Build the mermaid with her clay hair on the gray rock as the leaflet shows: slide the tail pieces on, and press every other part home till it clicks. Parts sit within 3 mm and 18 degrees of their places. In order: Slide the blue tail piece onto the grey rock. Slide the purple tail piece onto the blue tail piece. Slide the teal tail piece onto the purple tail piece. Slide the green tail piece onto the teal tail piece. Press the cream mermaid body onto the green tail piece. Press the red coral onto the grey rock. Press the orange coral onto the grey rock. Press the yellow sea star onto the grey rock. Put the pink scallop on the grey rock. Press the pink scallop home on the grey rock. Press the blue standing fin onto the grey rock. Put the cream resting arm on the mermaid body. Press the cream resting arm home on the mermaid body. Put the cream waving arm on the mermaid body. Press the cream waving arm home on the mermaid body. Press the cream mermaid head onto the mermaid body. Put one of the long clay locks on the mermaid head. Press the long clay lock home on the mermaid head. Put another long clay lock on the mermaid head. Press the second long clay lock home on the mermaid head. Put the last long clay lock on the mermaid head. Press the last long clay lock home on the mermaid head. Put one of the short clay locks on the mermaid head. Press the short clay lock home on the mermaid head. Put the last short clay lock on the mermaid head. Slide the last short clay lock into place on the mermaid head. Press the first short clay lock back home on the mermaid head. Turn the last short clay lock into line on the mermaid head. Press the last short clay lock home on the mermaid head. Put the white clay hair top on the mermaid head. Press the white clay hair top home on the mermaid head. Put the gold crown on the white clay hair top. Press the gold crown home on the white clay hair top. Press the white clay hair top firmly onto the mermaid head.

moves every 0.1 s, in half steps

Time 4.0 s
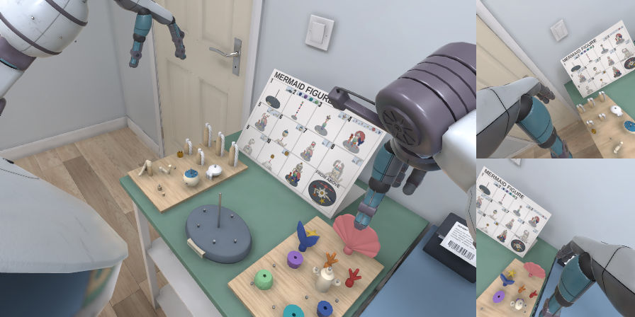C537 R569583340500600500573501568119t521486652i530630654m506630655e602561223 L452570453499600500427499432119t521514652i530370654m506370654e354588401

hold
Ri499500500m500498500
Ri497500500m500476498
Ri494500500m501446482
Ri493500499m502433454
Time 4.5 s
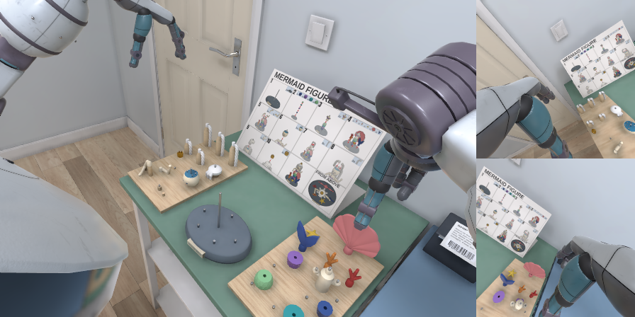C537 R569583340500600500573501568103t521486652i526629653m506590645e602561223 L452570453499600500427499432119t521514652i530370654m506370654e354588401

Rm502451448
Rm502478462
hold
Rm501498492
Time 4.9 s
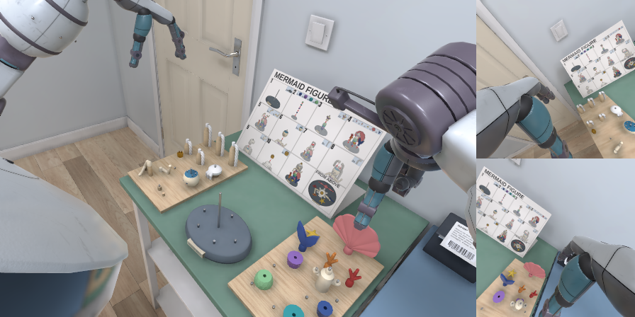C537 R569583340500600500573501568083t521486652i522625654m508555598e602561223 L452570453499600500427499432119t521514652i530370654m506370654e354588401

Ri499499500m500500494
R496496495500496500500t500503501i499496500
R488490488500492500500t500507501i500493500m500500498
R477492477503482501500t500510501i500493499
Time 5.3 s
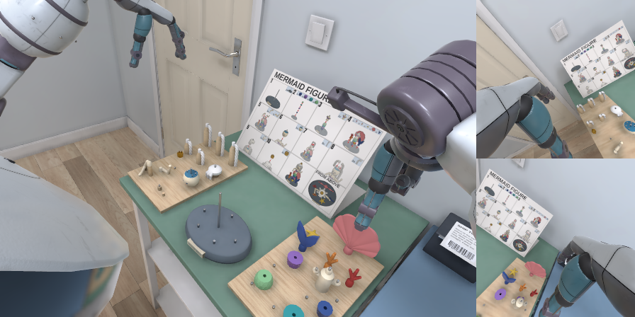C537 R568582339500600500570500571074t522491653i521617656m509555593e602560222 L452570453499600500427499432119t521514652i530370654m506370654e354588401

R465498465503468503500t500511501i500493499
R461516456502454504500t500510500i500493499
R461530454502444506500t500511500i500492500e502544425
R466546460503436507500t500511500i500490500e500554419
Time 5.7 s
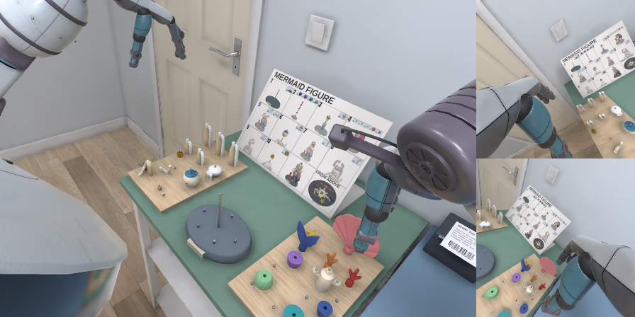C537 R559586330498600501542500591056t522505653i522608655m509554593e603566211 L452570452499600500427499432119t521514652i530370654m506370654e353588401

R473554468502434510500t500511500i500489500e497556427
R481558476502432510500t500511500i500489500e495558439
R488560481499432509500t500510500i500489500e496558460
R493562488499432509500t500510500i500495500e497556477
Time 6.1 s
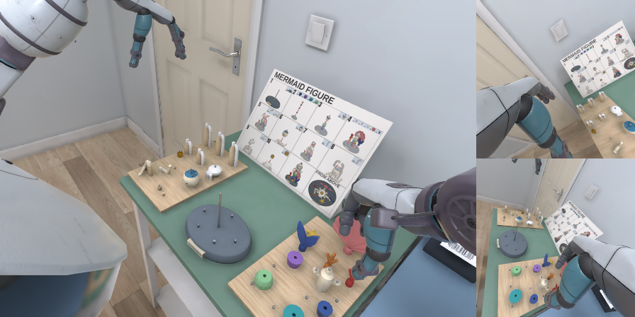C537 R555598325493600499495500600037t522517653i522594655m509554593e602578199 L452570452499600500427499432119t521514652i530370654m506370654e353588401

R495562493499432509500t499509500i500495500e499552492
R498564494498432510500t500503499i501494499e500552511
R500566496496432511500t501515497i503480496m500500497e501550528
R502568499495432509500t501500500i500499500m500500501e502548545
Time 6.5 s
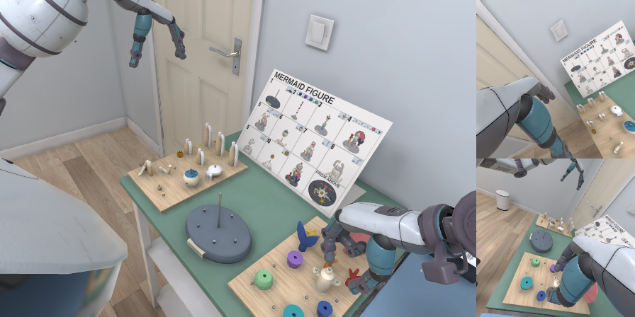C537 R554611323488599494449499586019t522529652i523581653m509554591e602588200 L452570452499600500427499432119t521514652i530370654m506370654e354588401

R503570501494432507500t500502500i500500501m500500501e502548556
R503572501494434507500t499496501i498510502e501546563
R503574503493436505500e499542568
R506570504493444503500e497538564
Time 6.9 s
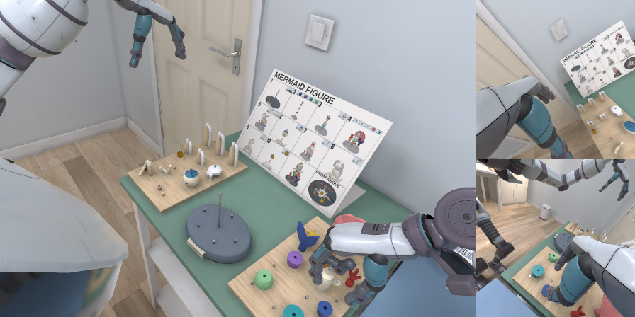C537 R555625323489598486416499554025t521526653i522590655m509554593e602597211 L452570453499600500427499432119t521514652i530370654m506370654e354588401

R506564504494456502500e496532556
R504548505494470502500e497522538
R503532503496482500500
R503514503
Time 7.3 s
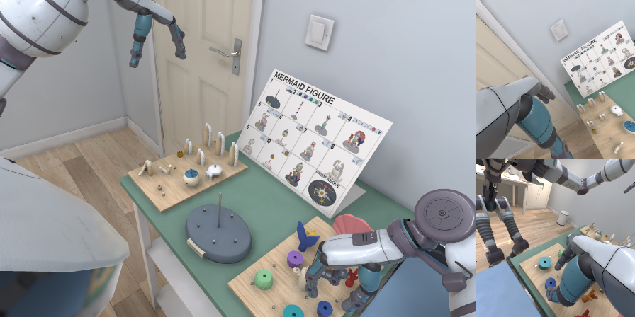C537 R556634324491598481407499537026t521526653i522590655m509554593e602602220 L452570453499600500427499432119t521514652i530370654m506370654e354588401

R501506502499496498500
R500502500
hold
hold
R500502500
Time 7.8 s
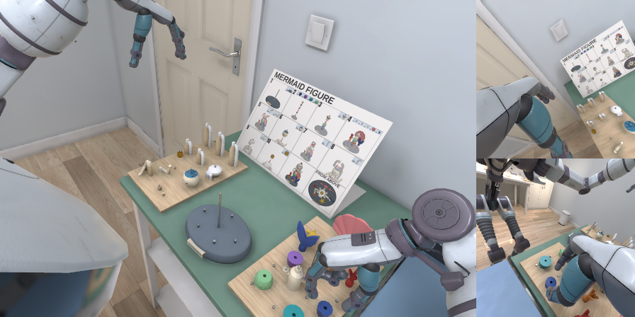C537 R556634324492598481407499536026t521526653i522590655m509554593e602603221 L452570453499600500427499432119t521514652i530370654m506370654e354588401

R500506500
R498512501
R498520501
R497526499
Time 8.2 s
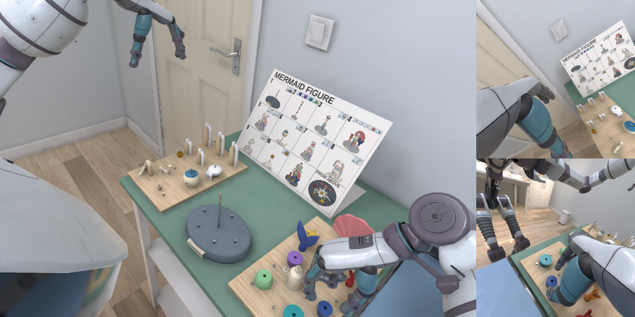C537 R556637324492598481407499536026t521526653i522590655m509554593e601604220 L452570453499600500427499432119t521514652i530370654m506370654e354588401

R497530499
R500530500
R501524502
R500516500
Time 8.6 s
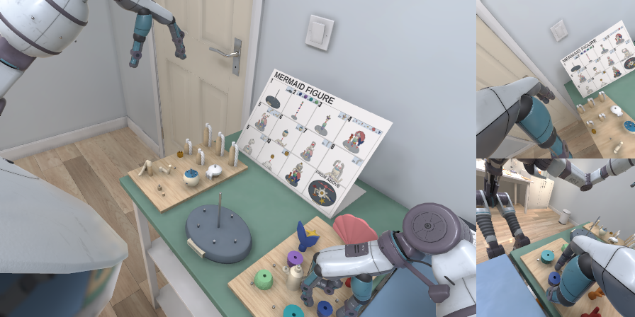C537 R556643324492598481407499536026t521526653i522590655m509554593e601607220 L452570452499600500427499432119t521514652i530370654m506370654e354588401

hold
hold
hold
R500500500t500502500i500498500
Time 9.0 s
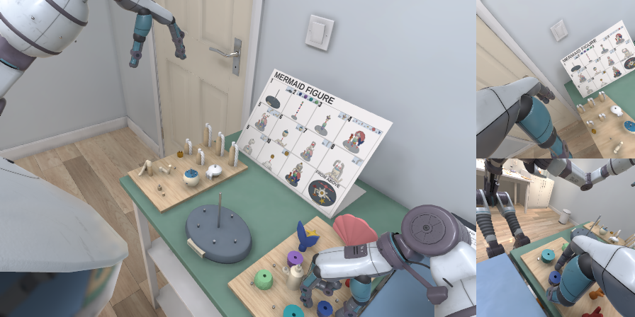C537 R556643324492598481407499536026t521526653i522590655m509554593e601607220 L452570453499600500427499432119t521514652i530370654m506370654e354588401

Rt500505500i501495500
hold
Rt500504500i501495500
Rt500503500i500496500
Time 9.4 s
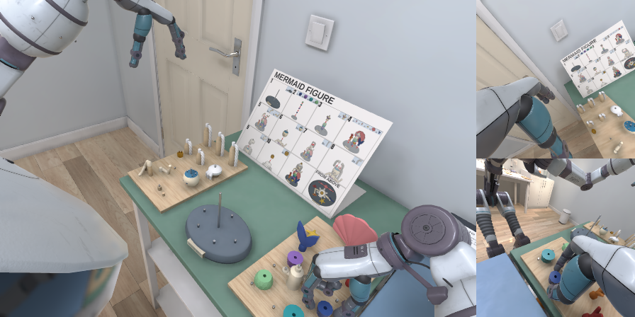C537 R556644324492598481407499536018t521531653i523585655m509554593e601607220 L452570453499600500427499432119t521514652i530370654m506370654e354588401

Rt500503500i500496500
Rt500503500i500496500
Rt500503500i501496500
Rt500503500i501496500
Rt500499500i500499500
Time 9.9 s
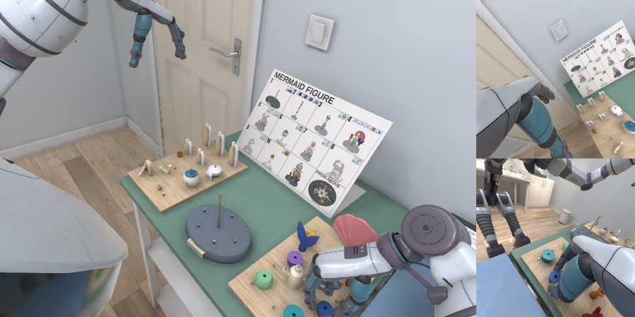C537 R556644324492598481407499536013t522534653i524581655m509554593e601607220 L452570453499600500427499432119t521514652i530370654m506370654e354588401

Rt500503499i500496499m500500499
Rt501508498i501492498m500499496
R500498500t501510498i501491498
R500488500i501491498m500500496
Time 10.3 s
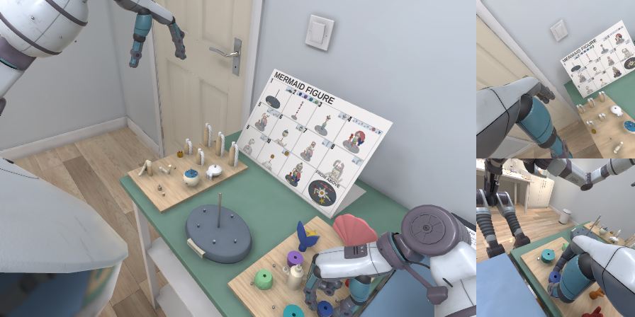C537 R556643324492598481407499536011t522535653i523579655m509554590e601607220 L452570453499600500427499432119t521514652i530370654m506370654e354588401

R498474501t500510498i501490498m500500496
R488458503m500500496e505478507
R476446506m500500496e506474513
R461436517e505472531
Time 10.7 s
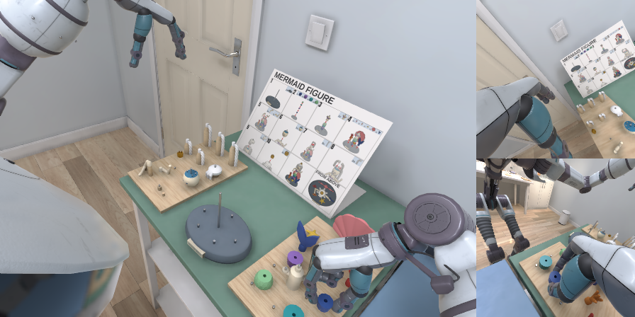C537 R554635324492598481407499536011t521535653i523579655m509554585e602603221 L452570453499600500427499432119t521514652i530370654m506370654e354588401

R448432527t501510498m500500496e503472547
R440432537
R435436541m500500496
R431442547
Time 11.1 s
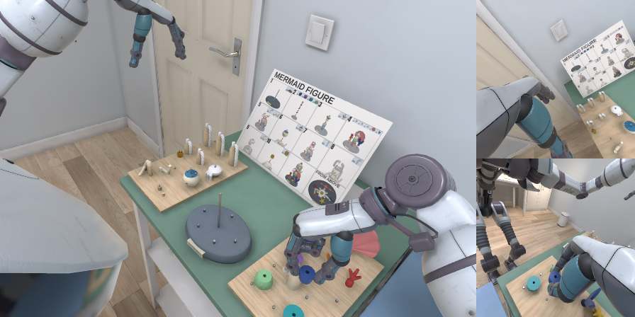C537 R542622331492598481407500536011t521535653i523579655m509554581e602598233 L452570453499600500427499432119t521514652i530370654m506370654e354588401

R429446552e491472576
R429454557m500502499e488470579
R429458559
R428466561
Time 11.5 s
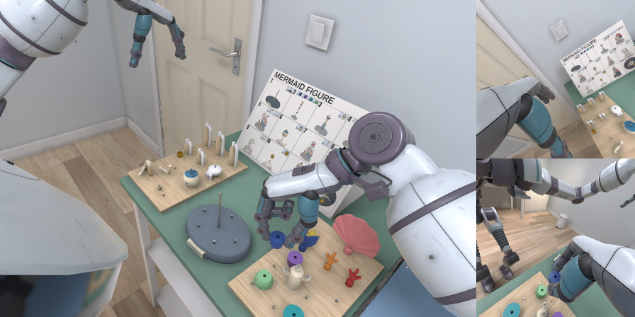C537 R527611343492598480407500535012t521535653i523579655m509555579e599592250 L452570452499600500427499432119t521514652i530370654m506370654e354589401

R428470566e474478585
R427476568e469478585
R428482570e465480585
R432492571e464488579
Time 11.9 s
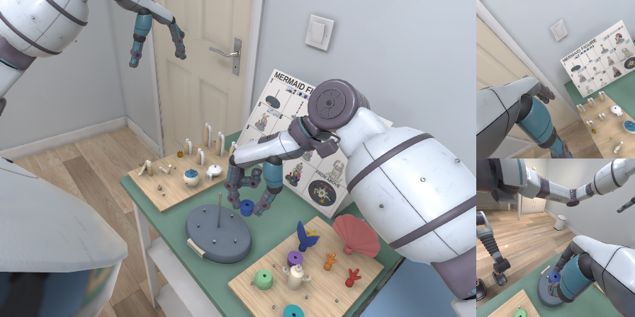C537 R512606357492598480407500536012t521535653i523579655m509556579e593588269 L452570453499600500427499432119t521514652i530370654m506370654e354588401

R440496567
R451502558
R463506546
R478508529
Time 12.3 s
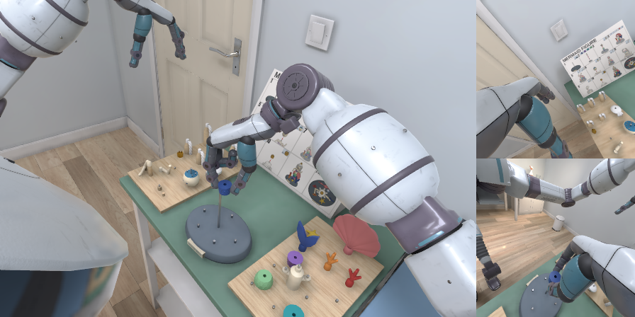C537 R501606369492598480407500535012t521535653i523579655m509556579e586587282 L452570453499600500427499432119t521514652i530370654m506370654e354588401

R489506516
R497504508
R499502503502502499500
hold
